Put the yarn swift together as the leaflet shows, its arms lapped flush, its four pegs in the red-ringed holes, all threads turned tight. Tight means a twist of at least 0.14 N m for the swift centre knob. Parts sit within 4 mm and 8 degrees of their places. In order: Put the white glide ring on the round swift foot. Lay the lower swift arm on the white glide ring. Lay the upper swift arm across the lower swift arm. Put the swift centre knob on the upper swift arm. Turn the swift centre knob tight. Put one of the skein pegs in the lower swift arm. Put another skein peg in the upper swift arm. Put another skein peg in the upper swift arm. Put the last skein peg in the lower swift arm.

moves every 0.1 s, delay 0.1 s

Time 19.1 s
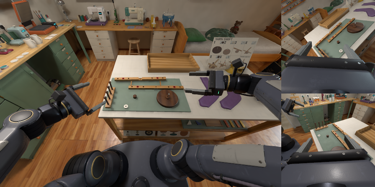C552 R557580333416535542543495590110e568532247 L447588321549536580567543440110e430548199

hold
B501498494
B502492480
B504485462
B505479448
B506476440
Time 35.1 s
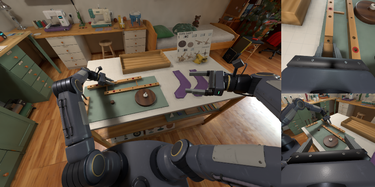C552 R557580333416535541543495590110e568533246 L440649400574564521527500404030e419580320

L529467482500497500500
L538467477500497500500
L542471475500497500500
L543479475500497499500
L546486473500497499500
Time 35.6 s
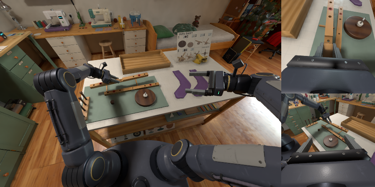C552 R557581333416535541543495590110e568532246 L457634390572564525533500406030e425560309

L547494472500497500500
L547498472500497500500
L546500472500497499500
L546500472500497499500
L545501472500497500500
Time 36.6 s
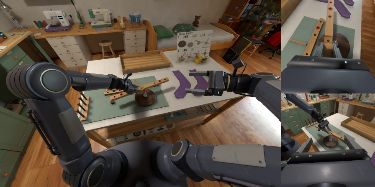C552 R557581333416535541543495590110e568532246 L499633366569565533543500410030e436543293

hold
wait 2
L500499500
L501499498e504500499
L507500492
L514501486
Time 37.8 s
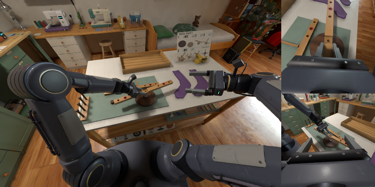C552 R557580333416535542543495590110e568532246 L505635361569564533543500410030e438542293

L499509499
L499506499
hold
hold
hold
hold
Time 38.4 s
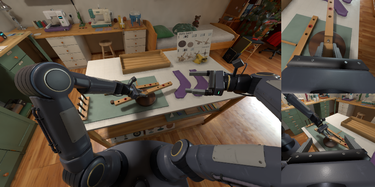C552 R557580333416535542543495590110e568532246 L505639361569564532543500410030e437544295

L500503499
L500507499
L499510498
L499509499501500500520
L500505499
L500501499
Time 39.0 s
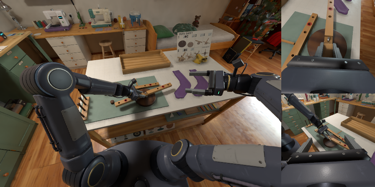C552 R557580333416535542543495590110e568532246 L505643361569564533543500410030e436546298

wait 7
L499499499
hold
hold
hold
R492506505500498499460 L496489498
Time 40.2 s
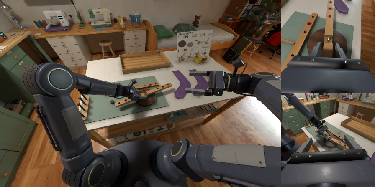C552 R557580333416535542543495590110e568532246 L505643361569564533543500410050e436547298

R484513513499495498460 L491478495500499500484
R475521521498493496460 L481472490500497500500
R469526526498492495460 L470473485500495500500
R465529529498491495460 L459481480500492500500
R465530530497490495465 L453492476499490500500
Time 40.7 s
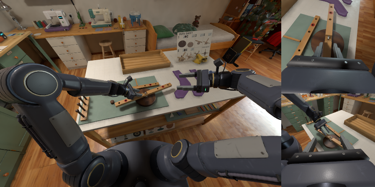C552 R548589341414540532533496594073e574534255 L497633357568564536546501411034e433540287

R464531531497490494500 L449497474499488500500
R465530531498490494500 L449497475500488500500
R465531531499490494500 L448497474500488501500
R465531531499491494500 L449498474499489501500
R464531531499490494500 L448498474499489501500
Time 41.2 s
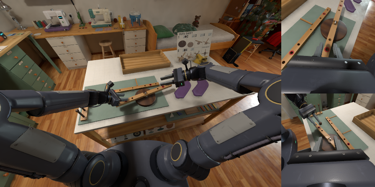C552 R530605358414549514515498599038e583540280 L472630344559564549564500423034e422535264

R465531532499490494500 L448498474499488500500
R466531532499490494500 L449498474499488500500
R466531532500490494500 L448498473500488501500
R466531531500491494500 L449497474500489501500
R466532531500491494500 L448497474499488501500
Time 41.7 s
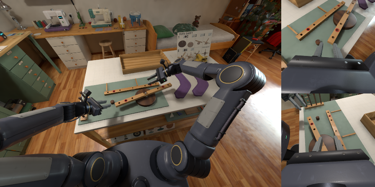C552 R511622375419558497495499600038e578554308 L445629331547565560579500438034e420535241

R468533528500491494500 L449498474499488500500
R471534522501491494500 L448498474499488500500
R479530512501492496500 L447497474499489501500
R488523504501495497500 L447498474499488501500
R496512500 L450501477499488501500
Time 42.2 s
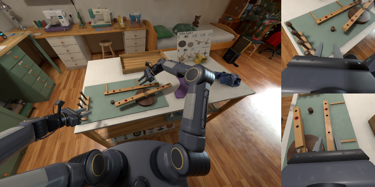C552 R496639387426566483478501598038e563571328 L418628317533565568590500456034e425536226

R499503499 L456504484499488501500
R501499500500500500500 L473509497499490500500
L489512507499493500500
L498509508500496501500
hold
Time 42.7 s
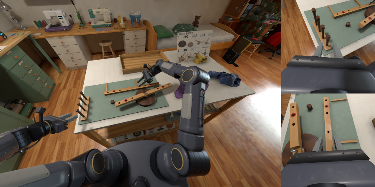C552 R494642388428567482476501597038e561573330 L400631312520566572597499474034e425535231

R500499498
L500499499500500500500
R499500499
R496506499
R491513498
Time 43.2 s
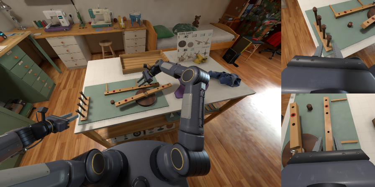C552 R494642388428567482477500597038e561573330 L400632313518566573597500475034e424535232

R490518497
R491519497
R496517498501500500500
R499515499
R501509499 L501499499
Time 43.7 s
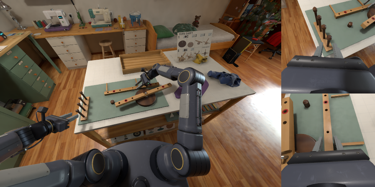C552 R490651387428567482476500597038e559577332 L400632313518566573597500475034e424535232

hold
hold
R500499499500500500462
hold
hold
hold
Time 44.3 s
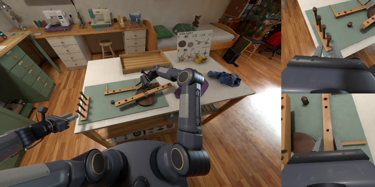C552 R490653387428567483477500597035e559578333 L400632313519566573597500475034e425535232

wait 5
R501499499
hold
R502499499
hold
hold
hold
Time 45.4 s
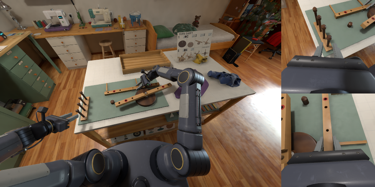C552 R490653387428567483477500597030e560578333 L400632313519566573597500475034e425535232

R501487499
R501474499
R500458498
R501451496500503501500
R503458491500510501500
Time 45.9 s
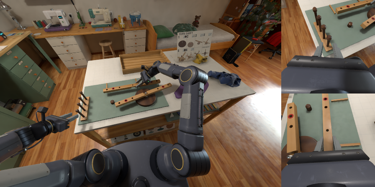C552 R490641386428567483477500597030e560573330 L400632313519566573597500475034e425535232

R506473485500516501500
R507487481500518500500
R508495481500519500500
R508498481499519500500
R508499482499519500500
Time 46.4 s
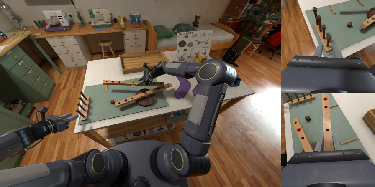C552 R493632379426567506508500600030e566555315 L400632313519566573597500475034e424535232

R508500482500519500500
R508500482500518501500
R509500482500518501500
R509499481500519500500
R508499481500519500500
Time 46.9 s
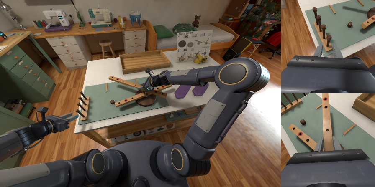C552 R497632370433567532543500590030e571545301 L400632313519566573597500475034e424535232

R509500481500519500500
R510501481500519500500
R510500481500518500500
R510500480500518500500
R510500481500519500500e507498491
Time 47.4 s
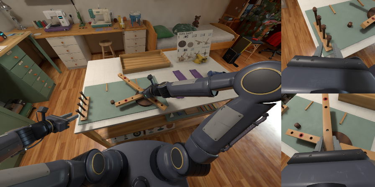C552 R502632360449567554572500569030e575541291 L400632313519566573597500475034e424535232

R509500482500518500500e500496492 Le498501497
R508499483500516501500e496496493
R507499486500513501500e496497495
R505499490500509500500e497499497
R503500494e498500499
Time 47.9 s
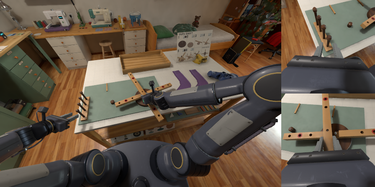C552 R507633352466567566589501545030e576539287 L400632313519566573597500475034e424535232

R501499497501501500500e499500500
Re499501500
hold
R501499500500501500500
hold
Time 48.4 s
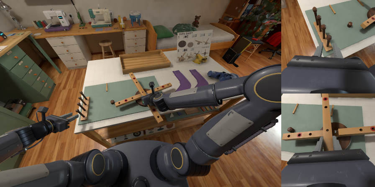C552 R507633351468567567590500543030e576539286 L400632313519566573597500475034e424535231

hold
R507499506
R513501512501499500500
R515504514
R512506510
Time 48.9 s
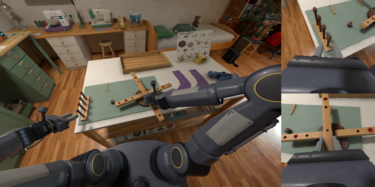C552 R510634354468567567590500543030e577539286 L400632313519566573597500475034e424535231

R506508505
R502509501
R500508499
R500507499
hold
